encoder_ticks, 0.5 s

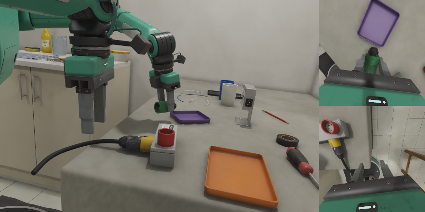R joints 55 101 -54 138 93 -85 66, 342 -435 946, 4 -1 -100, -46 -89 -1, 50. L joints 97 -5 -107 73 -91 75 -87, 618 -141 882, 21 5 -98, 24 -97 1, 39. Torso joints 573. Camera 290 -872 1106, 37 89 -27, 93 -36 8
2676,3194,1436,3613,3110,1079,2802,50,3154,1991,832,2884,1017,2904,1056,39,573

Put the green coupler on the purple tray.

2676,3194,1436,3614,3111,1080,2802,50,3116,1980,850,2702,1029,2875,715,0,573
